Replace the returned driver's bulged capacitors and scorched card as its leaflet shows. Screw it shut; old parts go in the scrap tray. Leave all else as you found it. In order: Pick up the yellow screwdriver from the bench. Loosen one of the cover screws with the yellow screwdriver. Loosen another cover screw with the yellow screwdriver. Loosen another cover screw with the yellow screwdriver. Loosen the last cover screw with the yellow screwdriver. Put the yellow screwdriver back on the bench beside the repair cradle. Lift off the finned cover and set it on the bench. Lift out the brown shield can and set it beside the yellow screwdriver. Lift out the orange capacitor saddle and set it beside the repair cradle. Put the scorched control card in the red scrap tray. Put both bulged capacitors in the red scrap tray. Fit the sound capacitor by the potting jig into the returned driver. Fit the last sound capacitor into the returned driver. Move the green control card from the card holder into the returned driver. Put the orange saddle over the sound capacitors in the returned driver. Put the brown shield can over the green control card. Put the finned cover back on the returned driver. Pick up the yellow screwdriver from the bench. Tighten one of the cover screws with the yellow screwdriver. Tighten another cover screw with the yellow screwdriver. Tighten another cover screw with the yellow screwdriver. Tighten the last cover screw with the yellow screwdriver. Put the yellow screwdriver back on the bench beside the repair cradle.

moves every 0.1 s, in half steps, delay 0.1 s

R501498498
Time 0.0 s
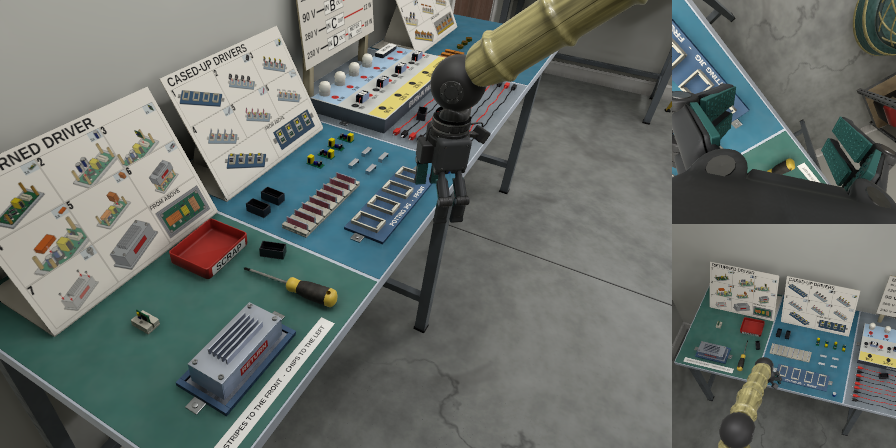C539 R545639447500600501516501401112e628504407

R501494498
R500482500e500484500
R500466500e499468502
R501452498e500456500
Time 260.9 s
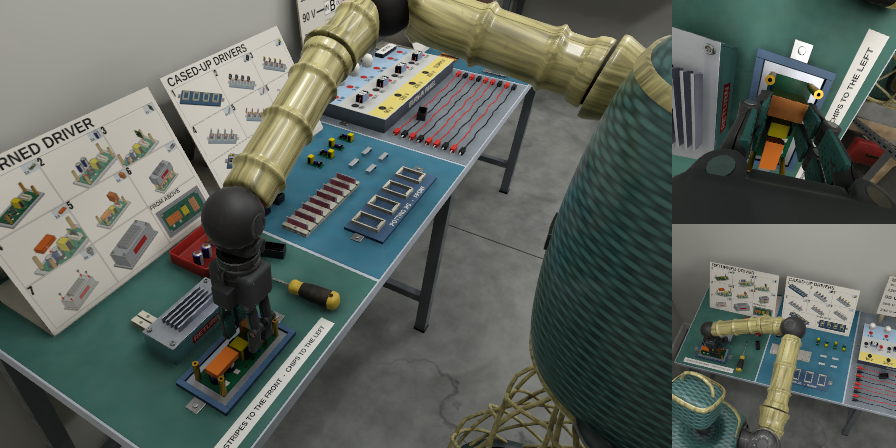C539 R462668391500600500586500449041e517563488

R500510500
hold
R500500500
hold
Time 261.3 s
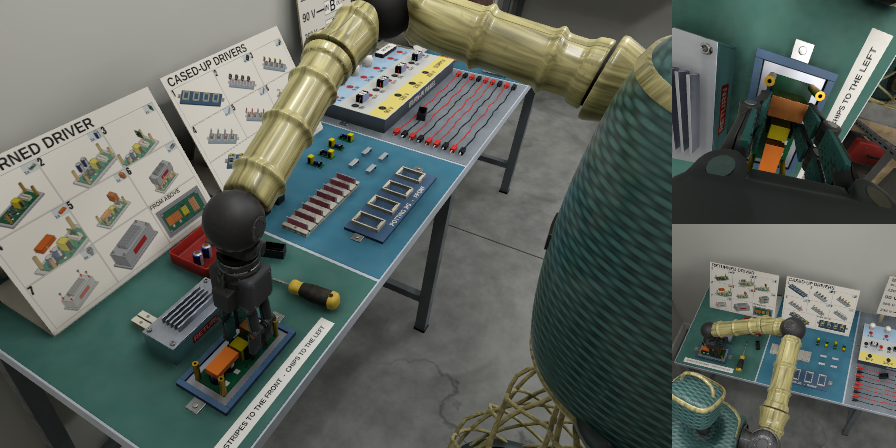C539 R462669391500600500586500449041e517565489

hold
hold
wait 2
R500500500500500500510
R500500500500500500508
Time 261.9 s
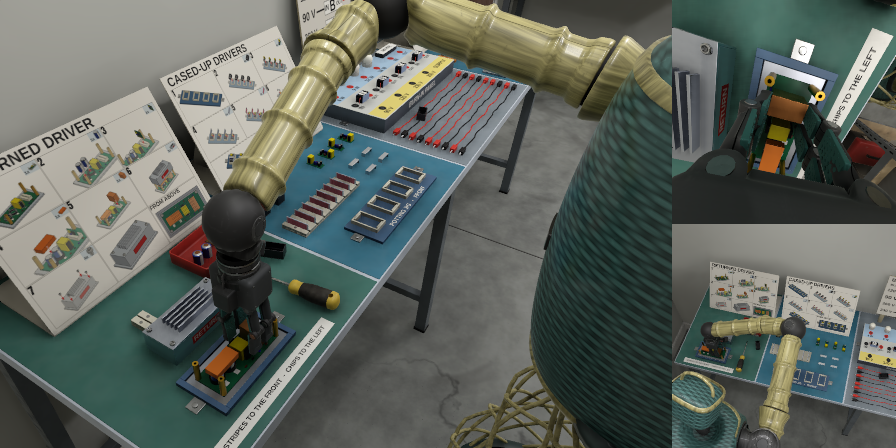C539 R462669391500600500586500449041e517565489

hold
hold
hold
hold
R496462502500500500540
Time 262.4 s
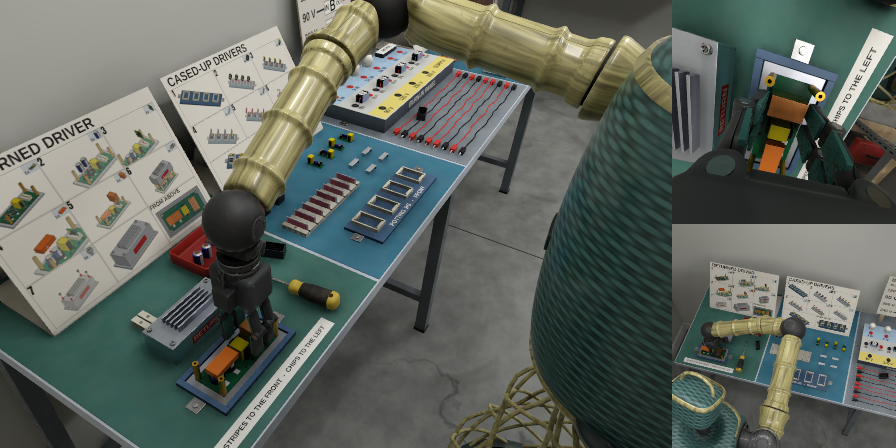C539 R462669391500600500586500449049e517565489

R484430507500500500540e510464506
R448440519500500500540e504478500
R414474532500500500500e494506491
R402494536e488518485
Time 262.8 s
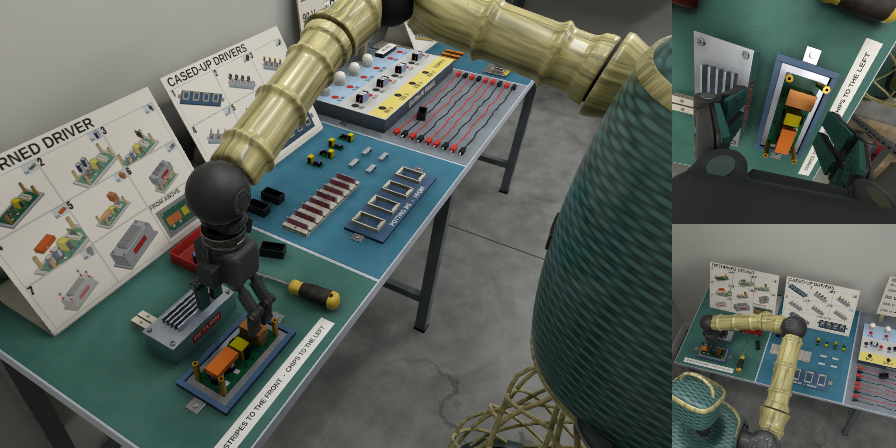C539 R455658394500600500586500449092e518560489

R413500533e488520485
R438504525e490516486
R456508517e492516490
R476508509
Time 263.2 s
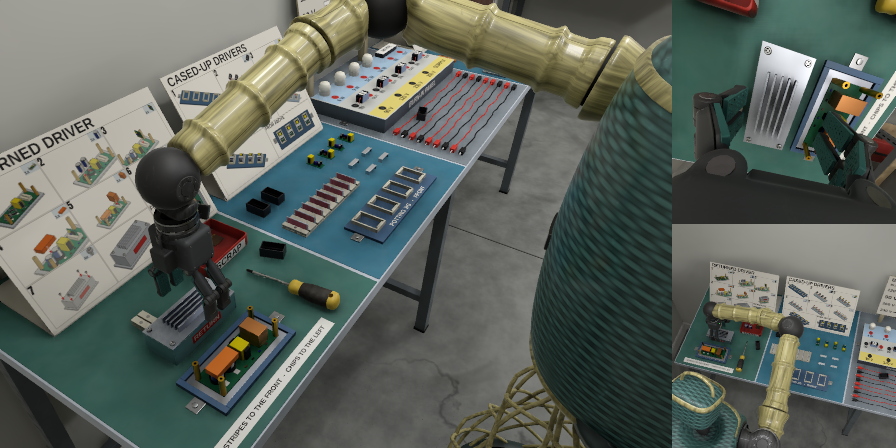C539 R438658400501600500586499449092e516564486

hold
hold
R503500499
hold
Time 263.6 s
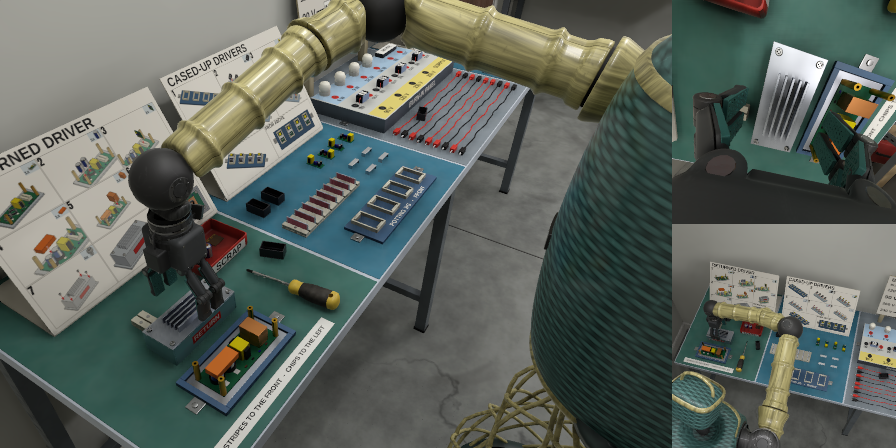C539 R436659401500600500586500449092e515565486

hold
R500528500
R500552500
R500558500e493534496
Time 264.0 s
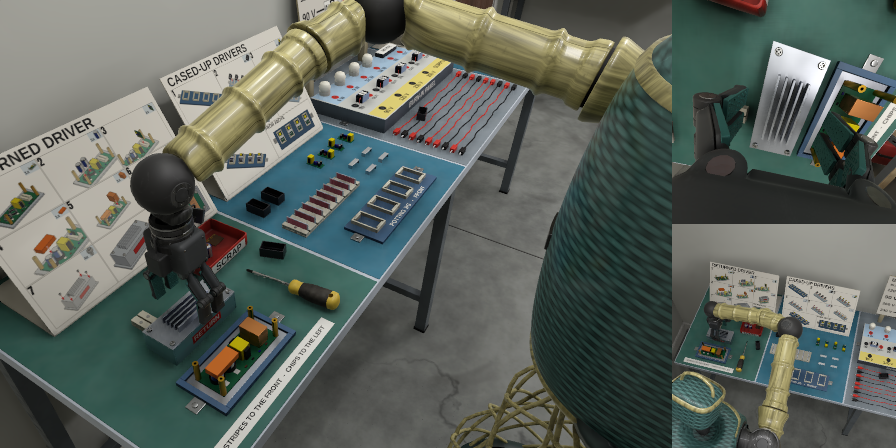C539 R437663401500600500586500449092e515566485

R499544502e497530501
R502526501
hold
hold
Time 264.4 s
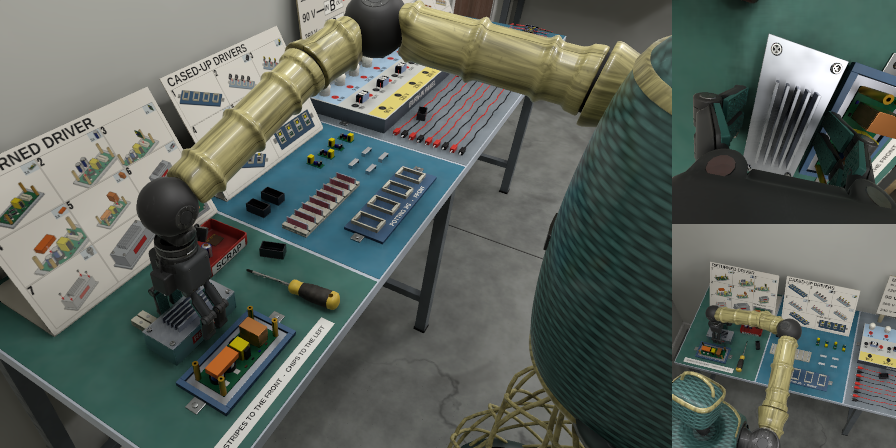C539 R437671401500600500586500449092e514572485

hold
R500498500500500500470
hold
R500500500
hold
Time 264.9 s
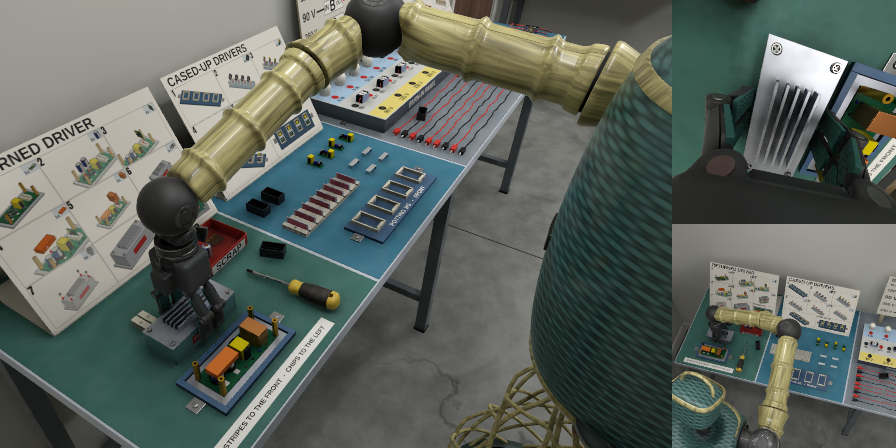C539 R436671401500600500586500449070e514572485

hold
hold
R500500500500500500492
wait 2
R505458496
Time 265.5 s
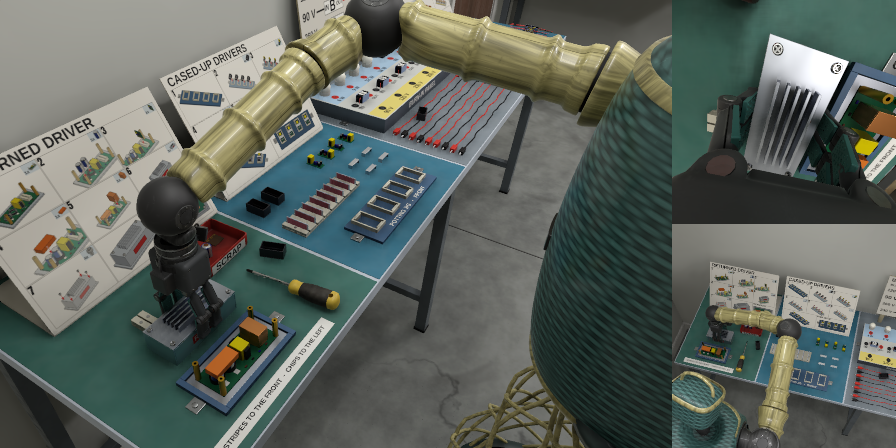C539 R436671401500600500586500449068e514572485

R514420490e508452505
R544414466e512446507
R577438444e510454504
R587466436e505464496
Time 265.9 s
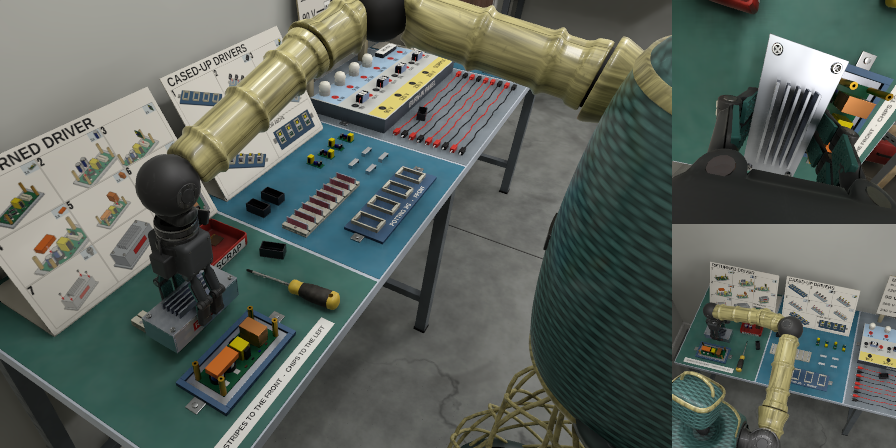C539 R441659398500600500586500449068e515564486

R580486439e499478490
R559510454e496494491
R533522473e494508491
R515520488
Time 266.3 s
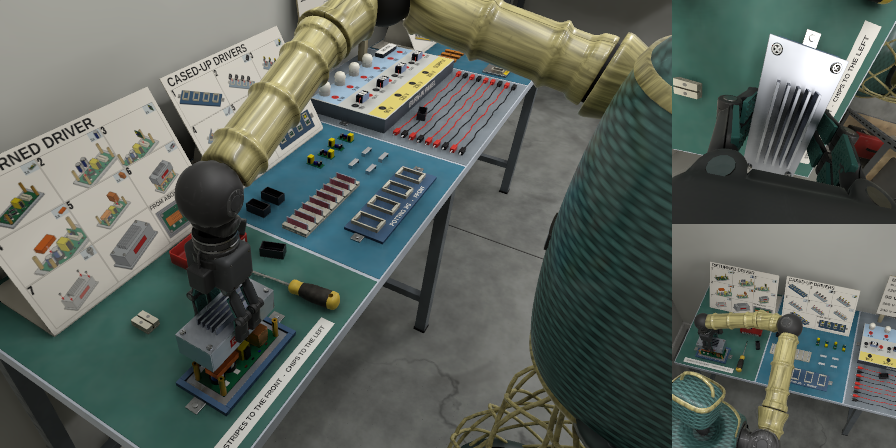C539 R457655387499600500586501449068e516558485

hold
hold
R502498501
hold
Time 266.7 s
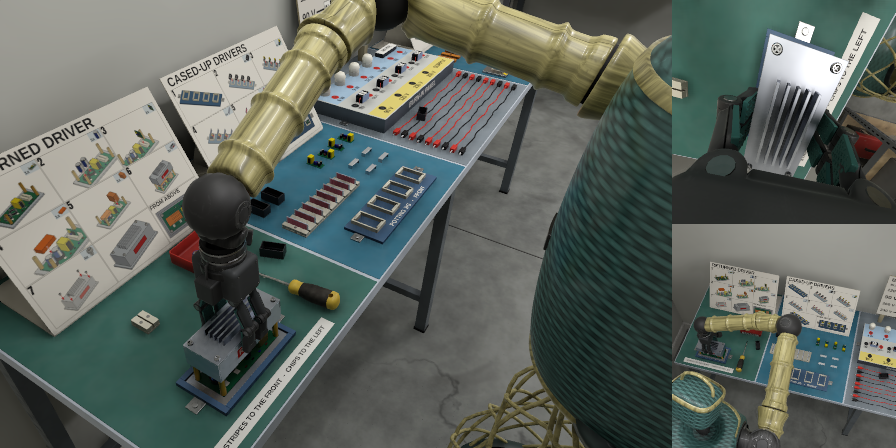C539 R459658385500600500586500449068e515559484

R500504500
R500508500
R500510500
R500510500
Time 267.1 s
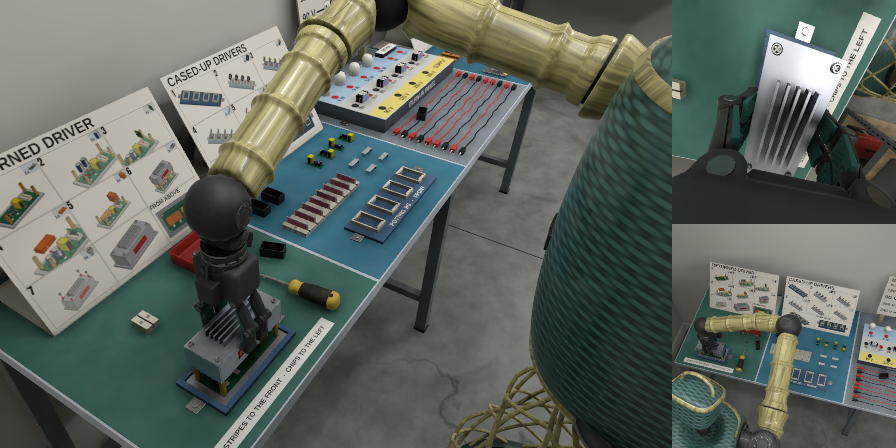C539 R459659385500600500586500449068e515560484

R501510498
R501510498
R500510500
R500510500
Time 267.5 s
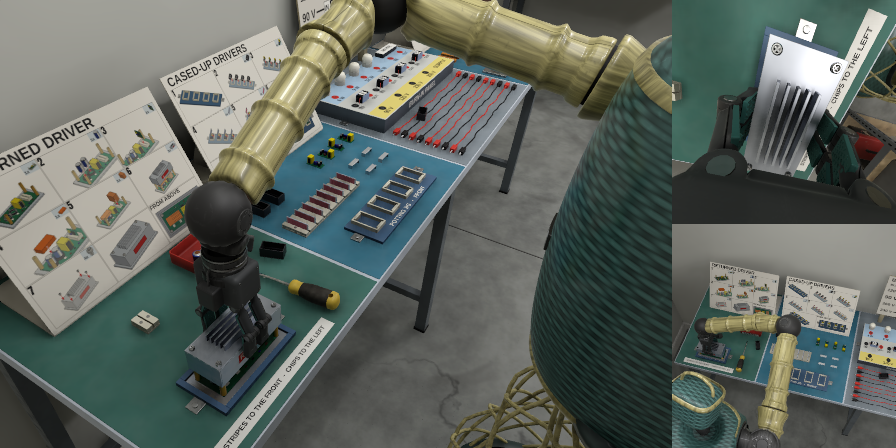C539 R459662385500600500586500449068e515561483

R500508500
R501508498
R501510498e497512498
R500510500
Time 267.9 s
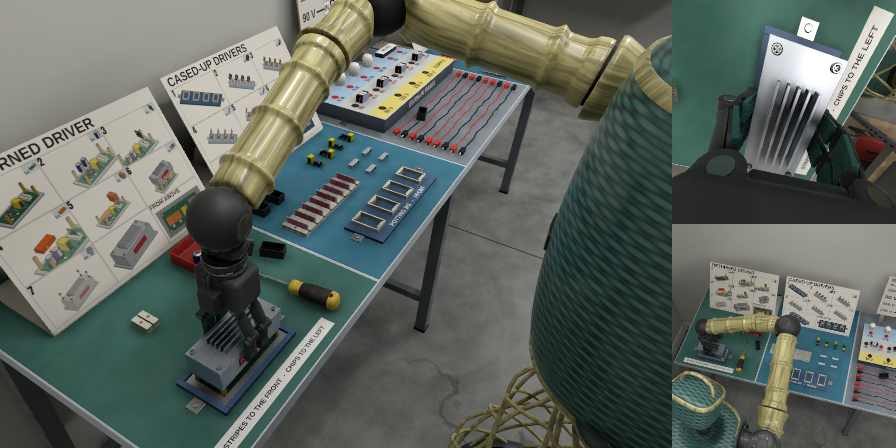C539 R459664385500600500586500449068e514562483

R500510500
R500508500
R503508499
R500510500
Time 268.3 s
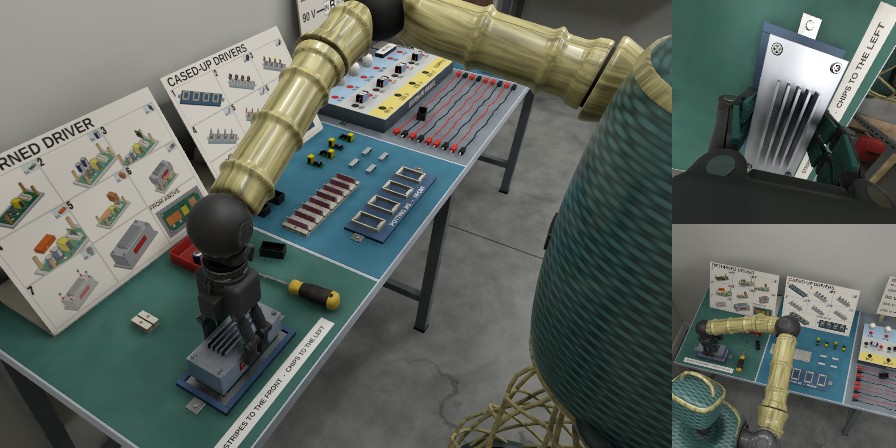C539 R459666385500600500586500449068e514564483

R500510500
R500510500
R501510498
R501508498
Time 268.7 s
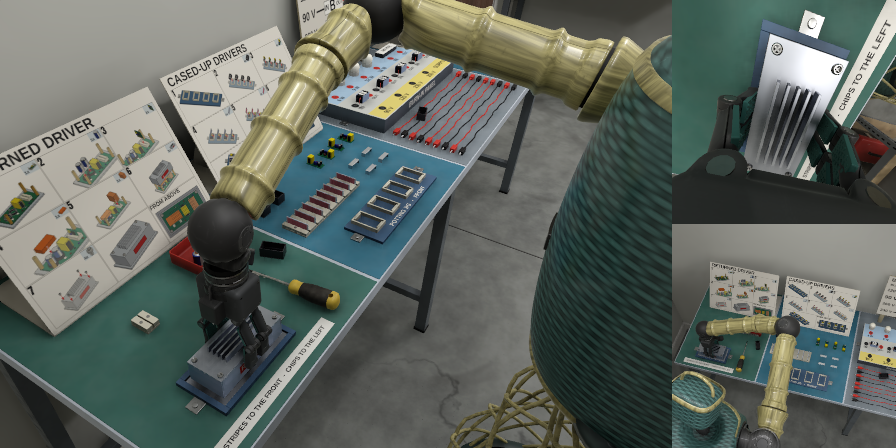C539 R459669385500600500586500449068e513565483

hold
R500504500
hold
R500498500
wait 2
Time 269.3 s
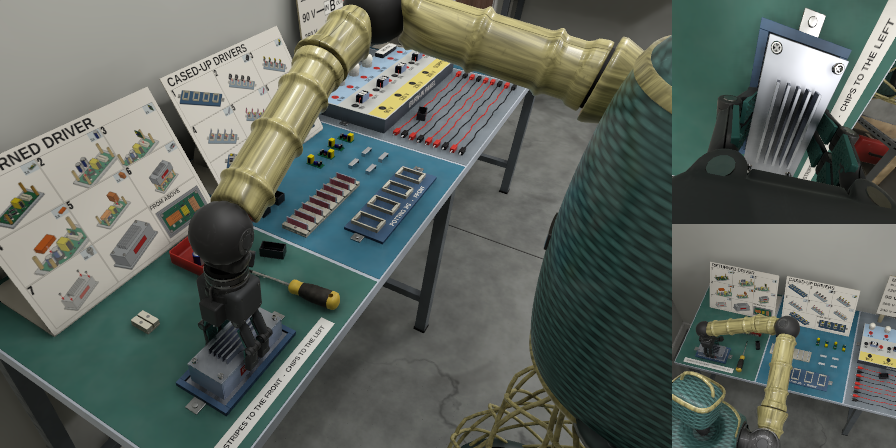C539 R459669385500600500586500449068e513565482

hold
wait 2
R501500498500500500514
hold
hold
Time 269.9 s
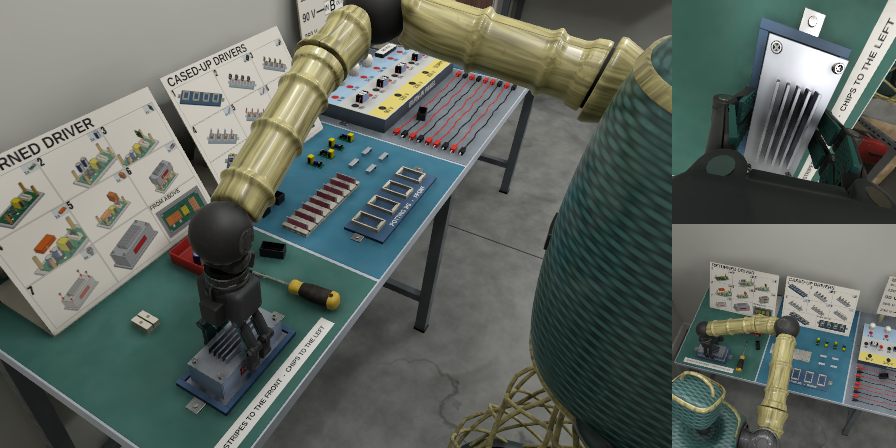C539 R459669385500600500586500449081e513565482

hold
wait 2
R500462500500498500494
R502428504500494500500e513460510
R518428521500474500500e525460532
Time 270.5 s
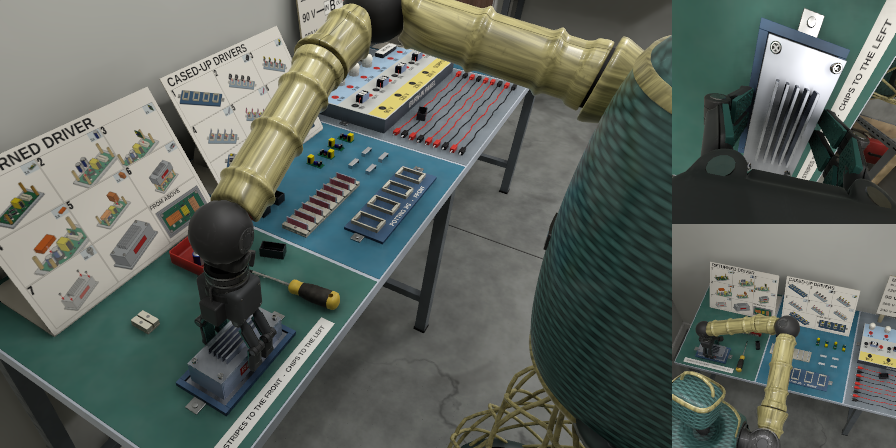C539 R459667385500600500586500450079e514563483

R535456538500448500500e531478548
R543480555500432500500e539490562
R548496558500424500500e539502562
R551500558500422500500e543504564
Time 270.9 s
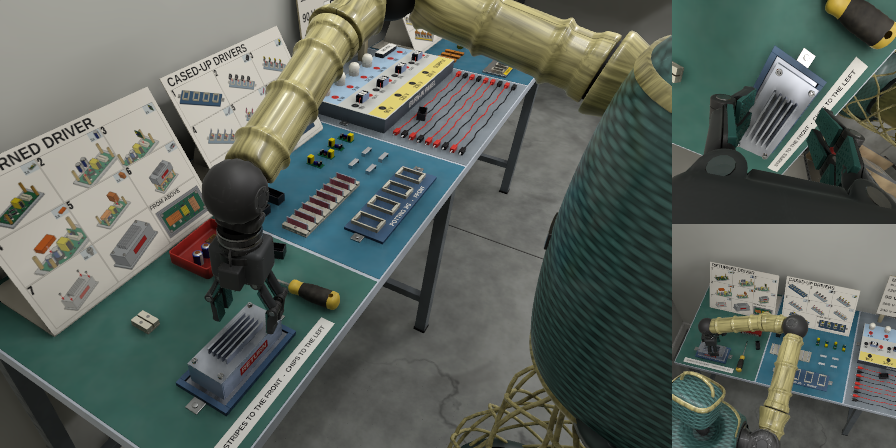C539 R465656392500600500598500481076e520557492

R551500558500422500500e543504560
R550502559501422498500e546502559
R550502559501420498500e547504557
R550500557500422500500e550504557
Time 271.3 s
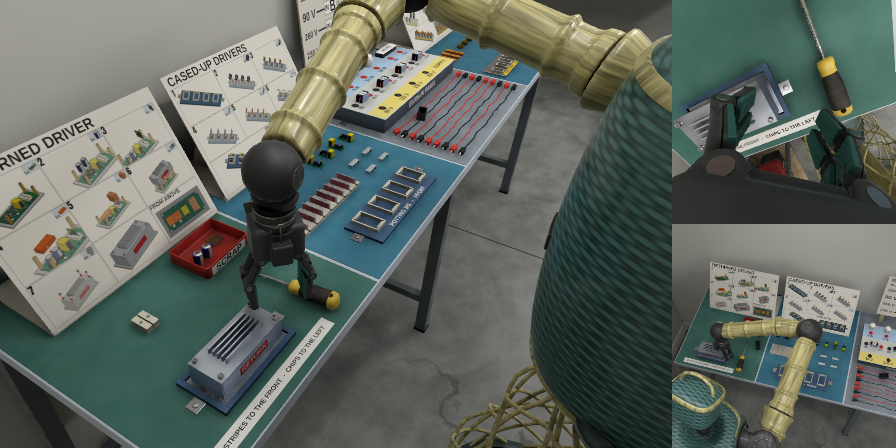C539 R476656405499600500592501538076e530558505

R550500557500424500500e552498553
R544506551503432499500e544500544
R536514541503442499500e534510536
R520528524500464500500
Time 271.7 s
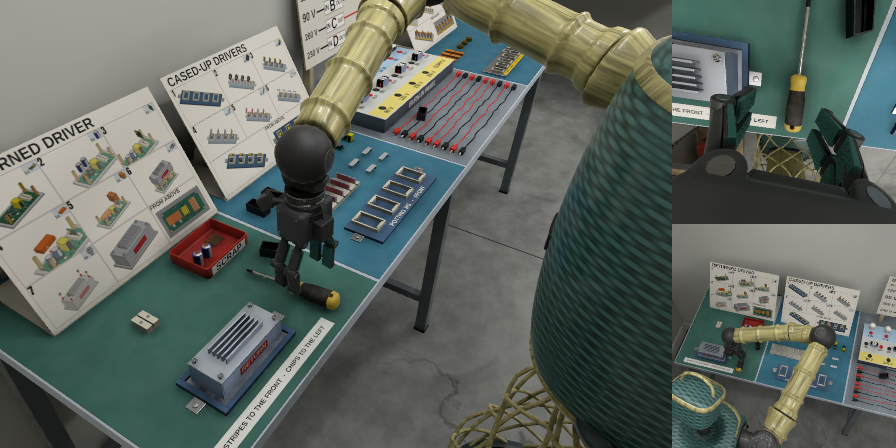C539 R486657417499600500558500581076e540558517

R508540510500486500500
R502528504
R500510500
hold
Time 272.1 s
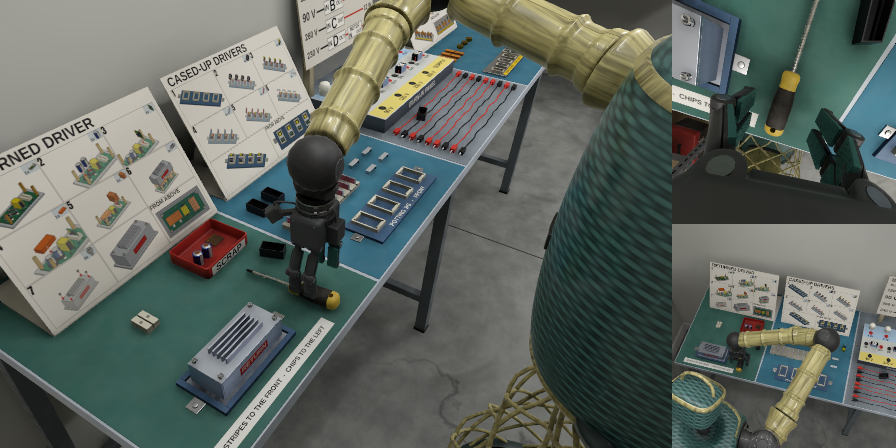C539 R489663421500600500544500590076e542561520

hold
R503524492500502500476
R507550488e485532493
R505556492501502498500e484540492
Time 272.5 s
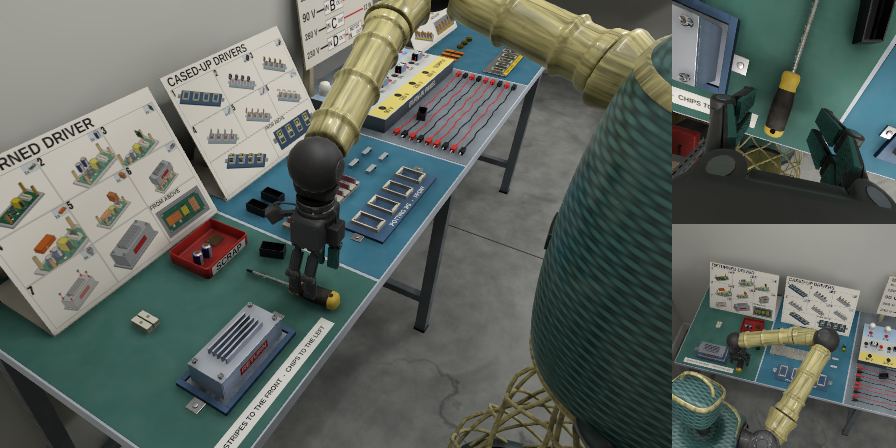C539 R489665420499600500544500590076e542562519

R502546497e489532495
R500524500
R501508498
hold
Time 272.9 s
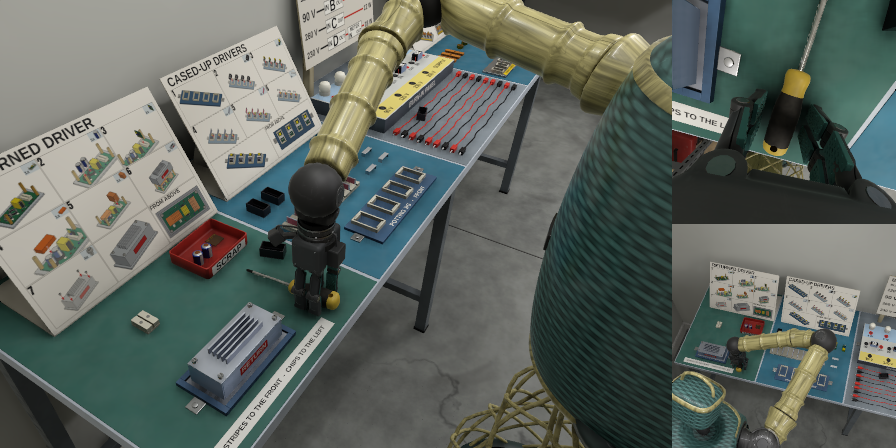C539 R490674419500600501545499589052e539569518

hold
R500500500500500500474
hold
hold
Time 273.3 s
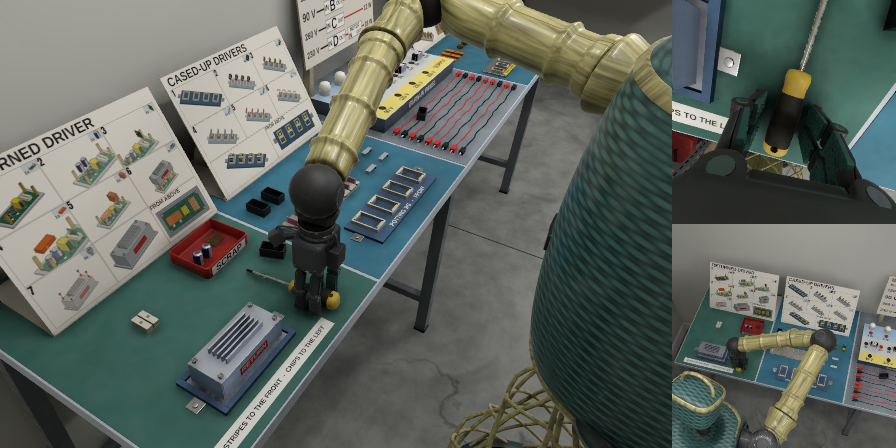C539 R490674419500600500545500589052e539569518

hold
hold
hold
R501458498499500502493
R498420492497502501504e514454504
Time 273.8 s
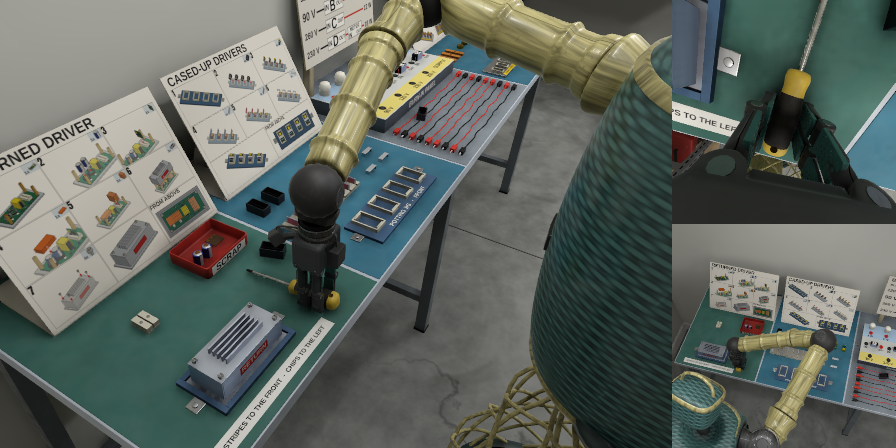C539 R490674419500600500545500589032e539569518

R483412459493516503500e498462492
R469432422488530504500e471482468
R454460396484538507500e452500452
R445480388481542507500e447514448
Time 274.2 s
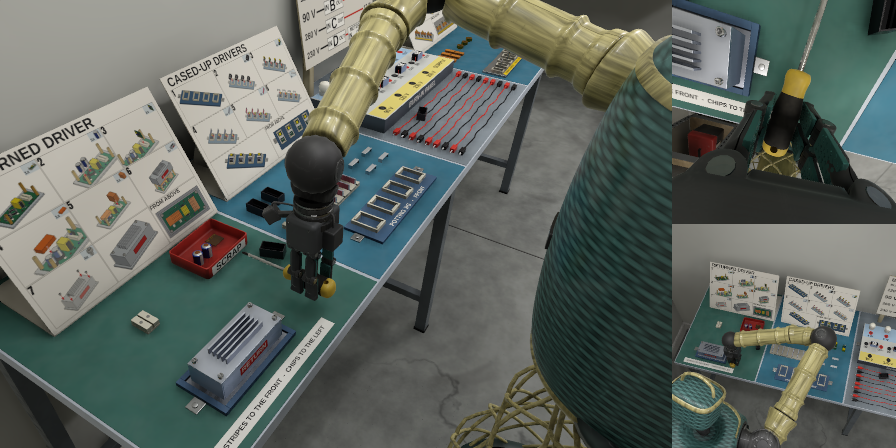C539 R487659410498600495555505583032e538561515

R441484386478546505500e444524442
R438480388476548504500e449522445
R432476394475548503500e456524449
R428470396475548503500e459522449
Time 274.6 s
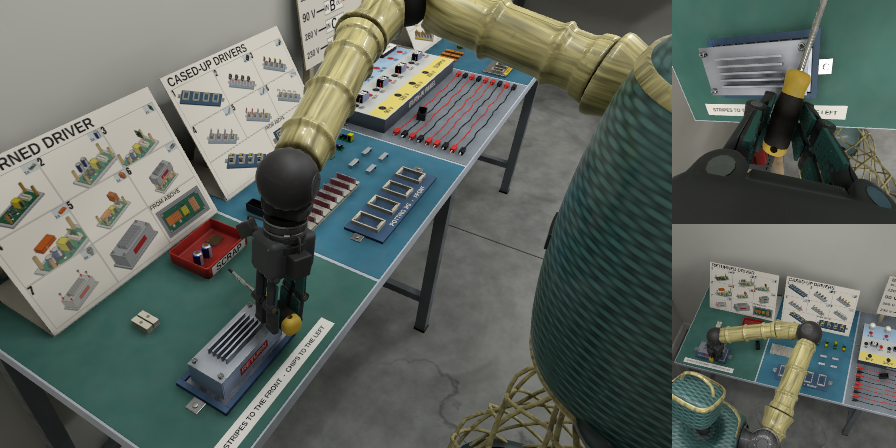C539 R474654387491598483579517559032e526565503

R424466403471550501500e462524448
R417462406469552500500e465522450
R413460413466552498500e469530455
R410456418464554494500e470530453
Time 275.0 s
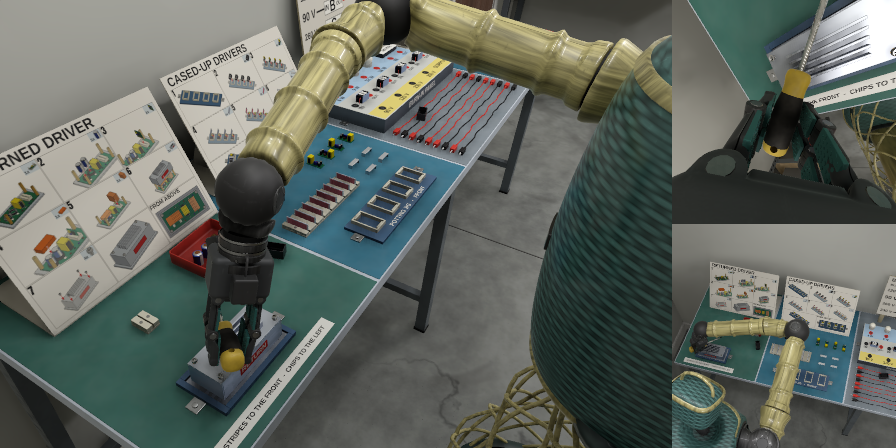C539 R458647365483593469594525523032e517569491

R404452426460556492500e477532462
R402454434458556488500e478538463
R399464447453558485500
R405484460454554483500e485556474
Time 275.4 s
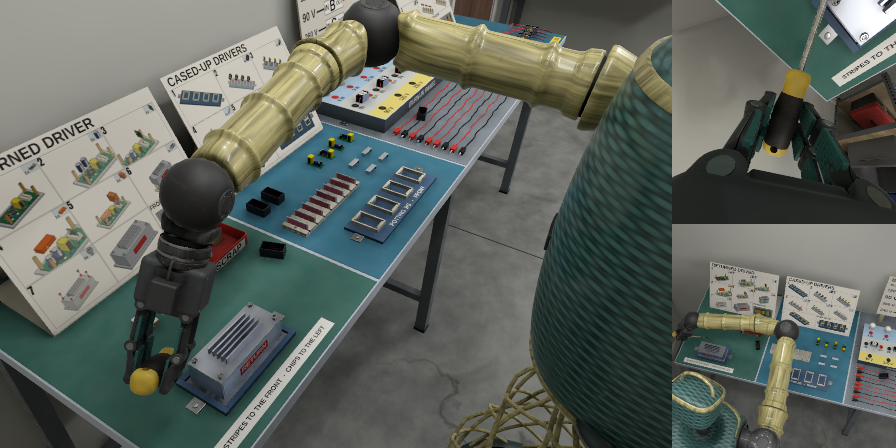C539 R438638349474584453596517477032e511576481

R439526481467536489500e495566490
R477564500484518495500e502562501
R496570510
R503552511499502502500
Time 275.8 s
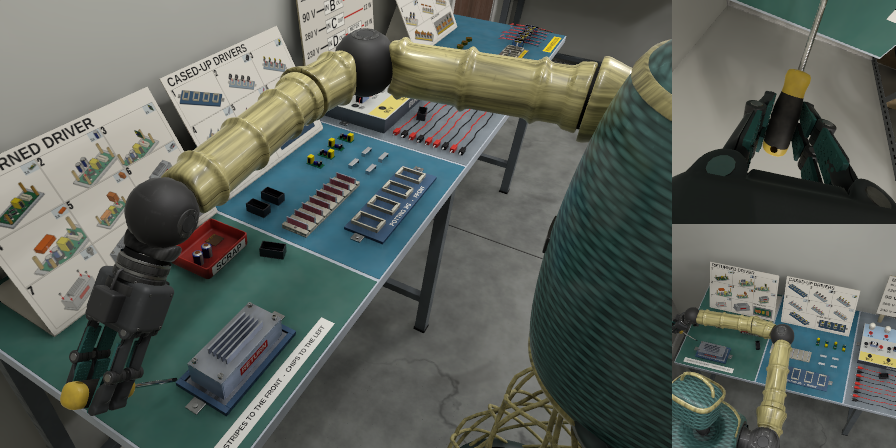C539 R425642343467575442587500450032e510589478

R505534508
R506512509503500499500
R509494512508500495500
R511482516515500491500e496466495
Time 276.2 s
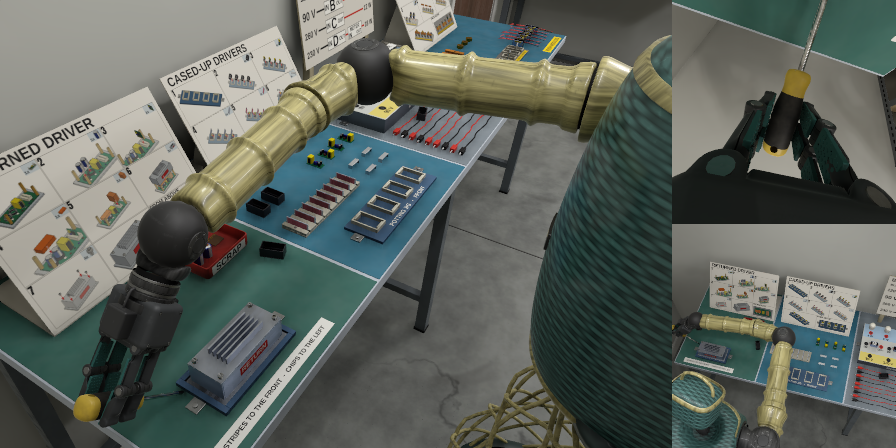C539 R426650345466575442586500449032e510592479

R513478520521498489500e493458493
R515478521522498488500
R514480523519500488500
R512482522519500488500
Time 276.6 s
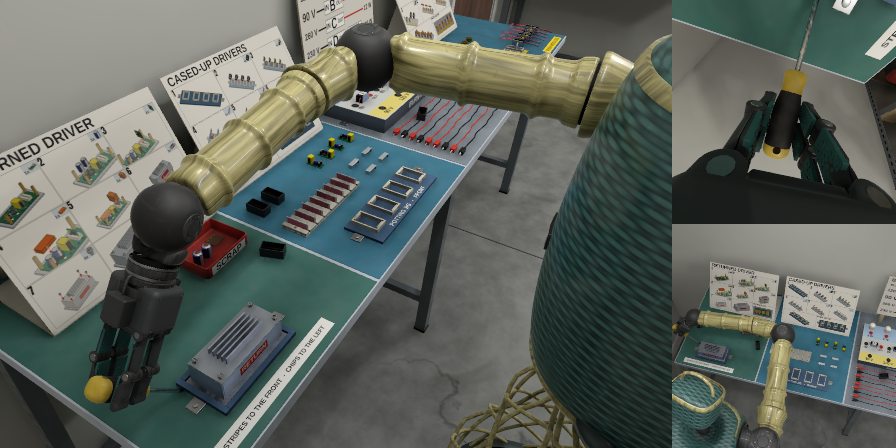C539 R429646349472583452586500450031e510584478

R513484525520500487500
R515488526520500487500e495466485
R515490526520500487504e497470486
R517492525519500488500e497470486
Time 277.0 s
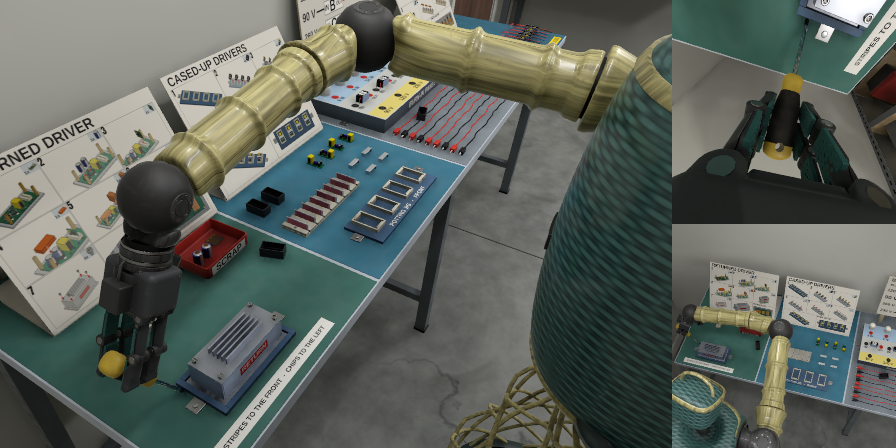C539 R431642354479591464586500450031e509574476

R516494527521500489500
R516496527522500488500
R515498526522500488500
R515500526520500487500
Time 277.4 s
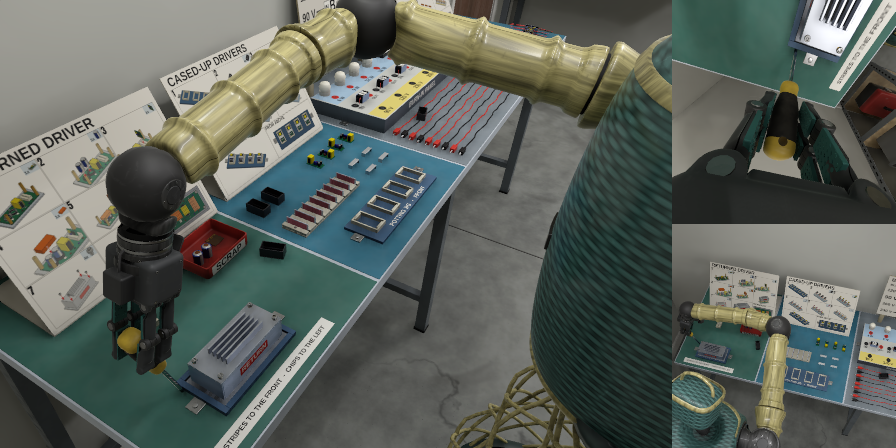C539 R435639360487596477586500450031e508567473

R515502528520500487500e498480485
R516504527521500489500e498482485
R516506527521500489500e496484481
R515508526519500488500
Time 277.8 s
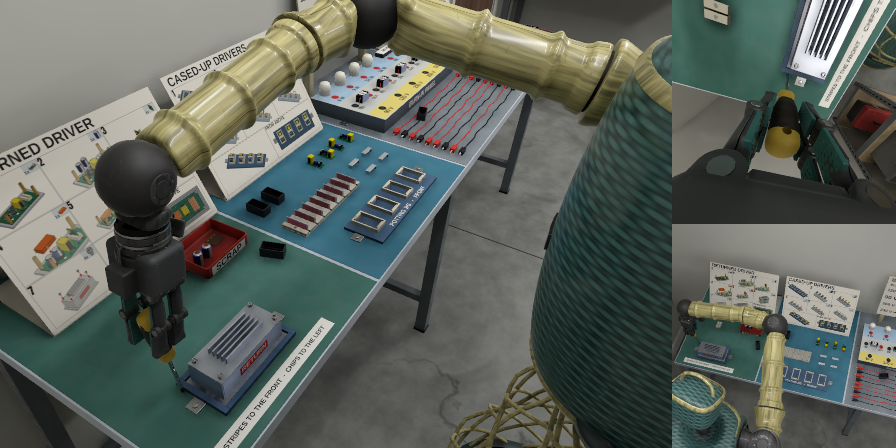C539 R438638365495599491586500449031e508562470

R509508515512500491500
hold
R500506500
hold
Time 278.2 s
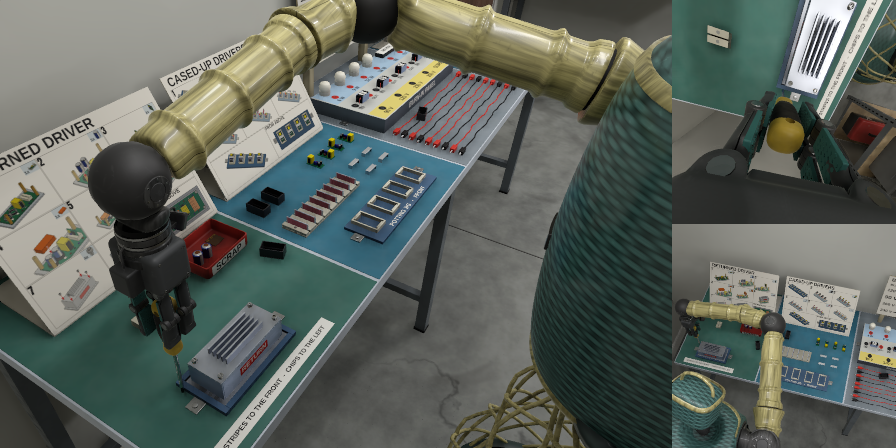C539 R440638369500600499586500449031e508559467

R498500499
R501474498
R501440498e506470499
R501418498e509462501
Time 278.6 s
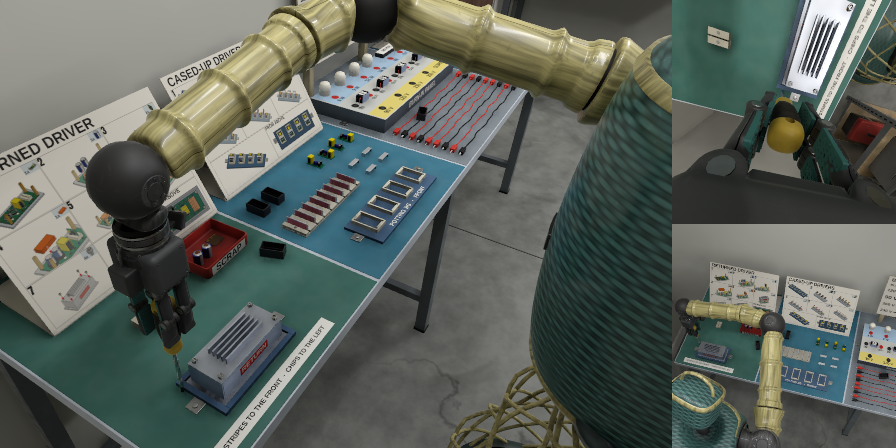C539 R440637369500600500586499449031e508558467

R501426498500492500500e507470500
R498456499500456500500e503490502
R497484501500418500500e500510504
R503500502500400500500e497522508
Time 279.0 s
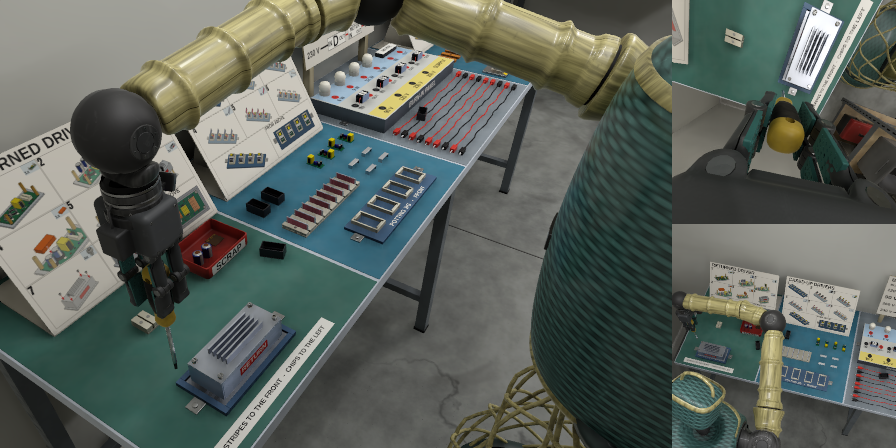C539 R440622369500600500592500461031e509552467

R507500504500396500500e500522512
R516500505499394502500e501522517
R522500507499394502500e503520521
R527500510499392502500e506516525
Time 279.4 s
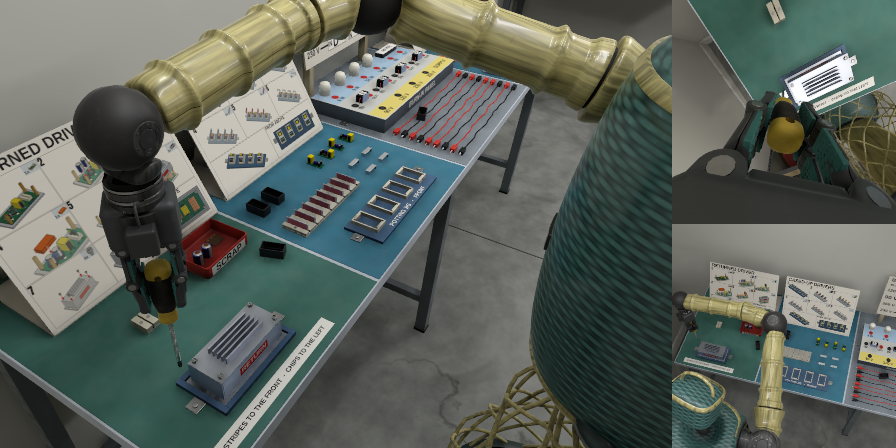C539 R441622369500600500593500536031e509557470

R531500510500390500500e507516526
R530500509500392500500e507516523
R528500508500392500500e504520519
R522500507500392500500e504518517
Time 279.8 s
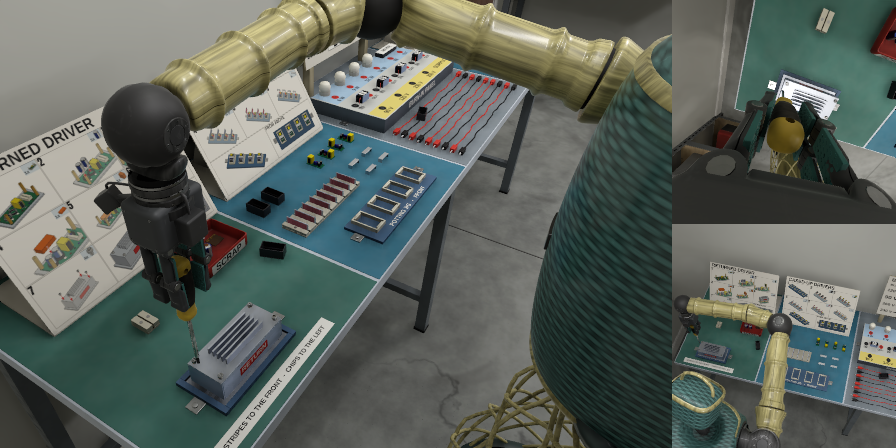C539 R448622372500600500538500592031e511560475

R516500505500394500500e501520510
R511500502500412500500e500514504
R504500500500454500500e501506503
hold
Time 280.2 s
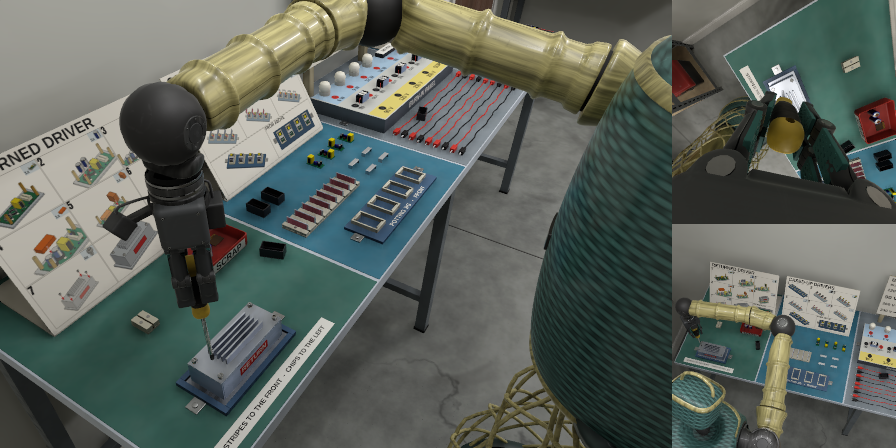C539 R451623373500600500465500594031e511564478

hold
hold
R500488500
R498480499
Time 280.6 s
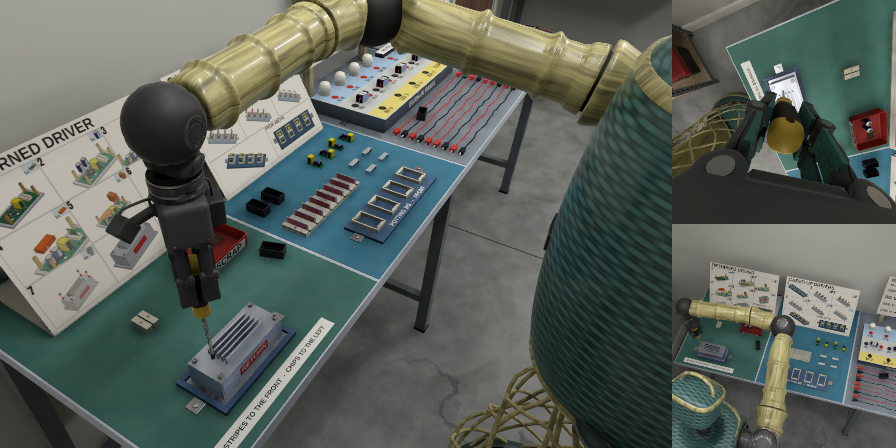C539 R451622373500600500460500592031e511564478

R487484502
R474494505
R464500508e493508489
R465504507e494514491
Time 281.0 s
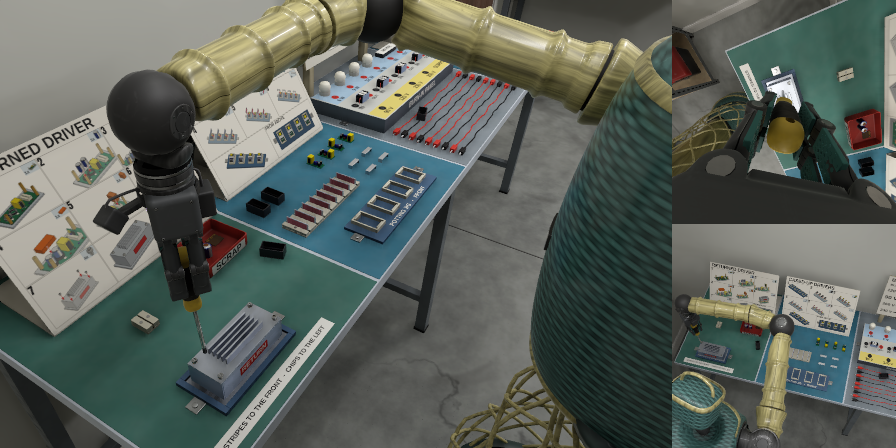C539 R447619373500600500460500592031e511562477

R479516503
R493524500
R501518498
hold
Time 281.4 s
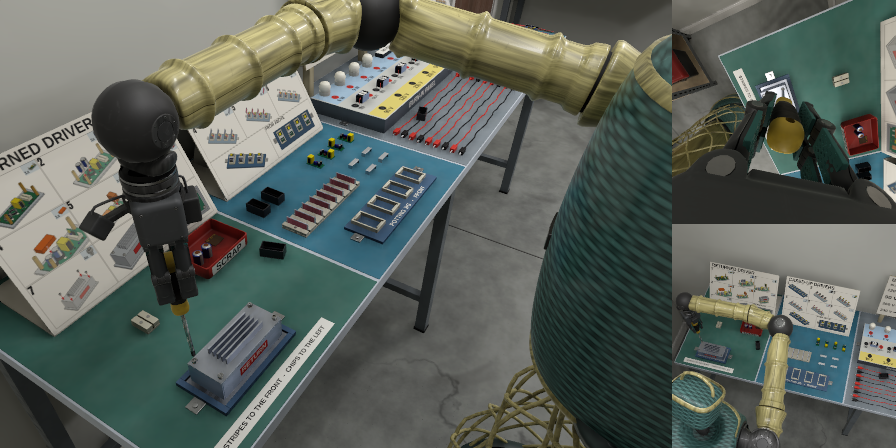C539 R444623374500600500460500592031e510565475

hold
hold
R500502500
R498506499
R498510499
